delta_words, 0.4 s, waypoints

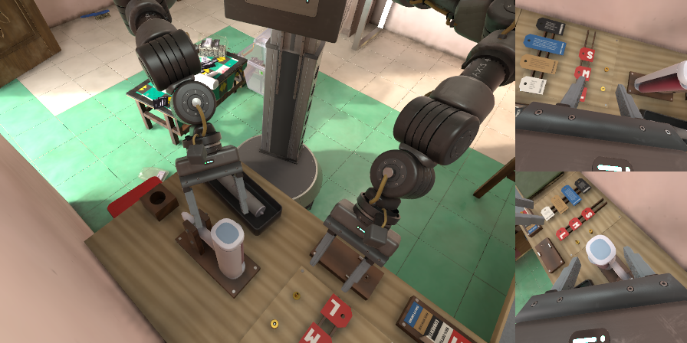R -58 501 265, 23 75 -62, -94 0 -35, 79. L 144 526 166, -41 79 -45, -75 0 67, 56. Base. Camera 736, 2 81 59, 100 -2 0

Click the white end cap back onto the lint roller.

R left 33 up 34 away 55 L left 1 B500500500
